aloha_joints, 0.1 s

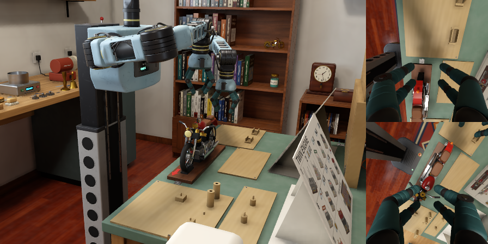R joints 100 22 -84 115 104 -92 64, 327 -11 1093, -3 6 -100, 86 51 0, 25, tips 19 -21 131, 19 21 131, -19 21 131, -19 -22 131. L joints 91 71 -102 131 -96 81 63, 359 226 966, 0 0 -100, 100 5 0, 47, tips 19 31 131, 19 -31 131, -19 -30 131, -19 31 131. Torso joints 744. Base. Camera 803 -1242 1370, -38 88 -29, 91 40 2
[1.594, 1.235, -1.777, 2.280, -1.682, 1.414, 1.100, 0.42, 0.019, 0.031, 0.131, 0.019, -0.031, 0.131, -0.019, -0.030, 0.131, -0.019, 0.031, 0.131, 1.738, 0.388, -1.466, 2.010, 1.815, -1.606, 1.111, 0.23, 0.019, -0.021, 0.131, 0.019, 0.021, 0.131, -0.019, 0.021, 0.131, -0.019, -0.022, 0.131, 0.744, 0.000, 0.000, 0.000]

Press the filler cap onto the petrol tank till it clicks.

[1.594, 1.234, -1.777, 2.280, -1.682, 1.414, 1.100, 0.41, 0.019, 0.032, 0.131, 0.019, -0.032, 0.131, -0.019, -0.030, 0.131, -0.019, 0.031, 0.131, 1.750, 0.383, -1.452, 1.997, 1.835, -1.621, 1.107, 0.23, 0.019, -0.021, 0.131, 0.019, 0.021, 0.131, -0.019, 0.021, 0.131, -0.019, -0.022, 0.131, 0.744, 0.000, 0.000, 0.000]
